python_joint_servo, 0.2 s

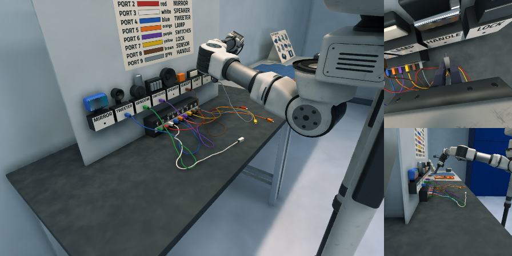R joints 7 102 93 73 -75 -85 -79, 793 -423 165, 47 0 -88, -1 -100 0, 12. Torso joints 645. Base. Camera 159 556 497, 56 -68 -47, -78 -62 -4
arm.servo_j([0.115, 1.782, 1.620, 1.266, -1.309, -1.492, -1.383])
arm.gripper.move(0.012)
torso.move(0.645)
base.move(0.000, 0.000, 0.000)

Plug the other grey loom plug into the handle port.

arm.servo_j([0.115, 1.782, 1.619, 1.264, -1.309, -1.492, -1.382])
arm.gripper.move(0.000)
